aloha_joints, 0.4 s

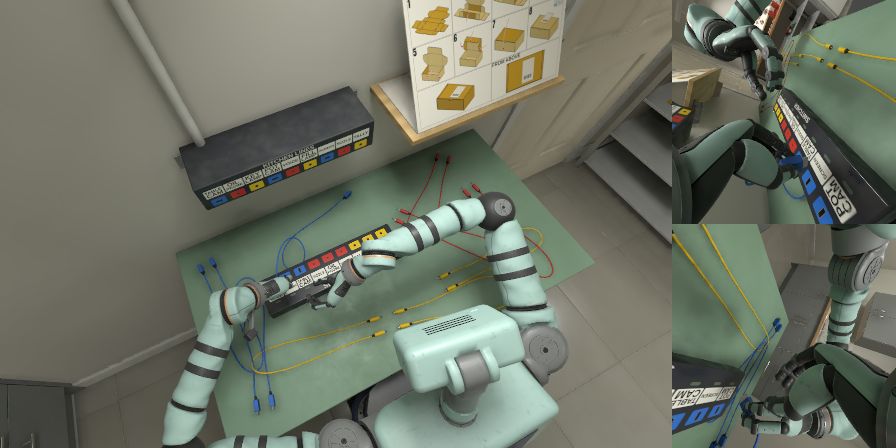R joints 123 45 -80 109 -83 32 102, 469 148 979, 59 56 -58, -75 65 -13, 23, tips 13 21 104, 18 57 105, 4 57 105. L joints 82 92 -49 113 -75 64 109, 531 221 933, 31 -8 -95, -5 99 -10, 5, tips 12 -31 104, 18 -49 105, 2 -49 105. Torso joints 107. Base. Camera 212 184 1806, 43 -18 -88, -44 -90 -3
[1.438, 1.610, -0.862, 1.972, -1.301, 1.109, 1.895, 0.06, 0.012, -0.031, 0.104, 0.018, -0.049, 0.105, 0.002, -0.049, 0.105, 2.149, 0.781, -1.391, 1.902, -1.442, 0.565, 1.785, 0.28, 0.013, 0.021, 0.104, 0.018, 0.057, 0.105, 0.004, 0.057, 0.105, 0.107, 0.000, 0.000, 0.000]

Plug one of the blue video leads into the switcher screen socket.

[1.274, 1.676, -0.817, 2.162, -1.444, 0.626, 1.917, 0.00, 0.018, -0.066, 0.083, 0.017, -0.026, 0.093, 0.004, -0.035, 0.098, 2.147, 0.780, -1.392, 1.900, -1.442, 0.566, 1.783, 0.28, 0.013, 0.021, 0.105, 0.018, 0.057, 0.106, 0.004, 0.057, 0.106, 0.106, 0.000, 0.000, 0.000]
